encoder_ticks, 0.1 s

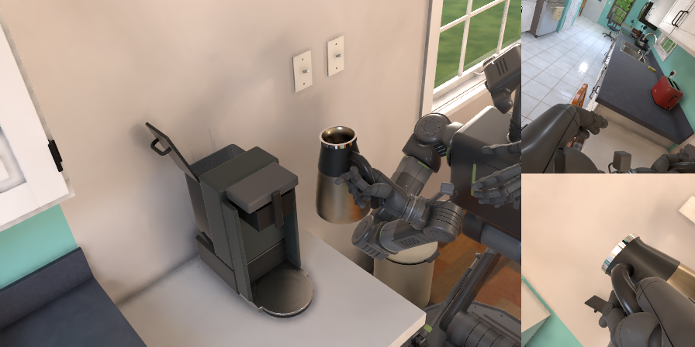R joints 60 -1 -48 112 -86 -108 103, 486 -149 425, 91 -40 14, -42 -85 33, 0, tips 33 82 87, 20 66 127, 5 40 64, -9 35 60, -19 21 74. L joints 120 39 -39 135 85 -102 146, 323 63 499, 35 -83 -43, -90 -42 8, 96, tips 15 12 123, 21 -106 124, 4 -106 125, -13 -107 122, -28 -104 102. Torso joints 210. Camera 1113 455 1115, -46 -66 -59, -77 63 -10
2731,2034,1501,3326,1064,820,3225,0,33,82,87,20,66,127,5,40,64,-9,35,60,-19,21,74,3411,2495,1609,3580,3014,882,3710,96,15,12,123,21,-106,124,4,-106,125,-13,-107,122,-28,-104,102,210

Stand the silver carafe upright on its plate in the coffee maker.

2639,2059,1468,3351,1066,845,3293,0,30,84,81,22,64,127,5,40,63,-12,40,59,-18,21,74,3411,2495,1609,3581,3014,882,3711,96,15,12,123,21,-106,124,4,-106,125,-13,-107,122,-28,-104,102,210
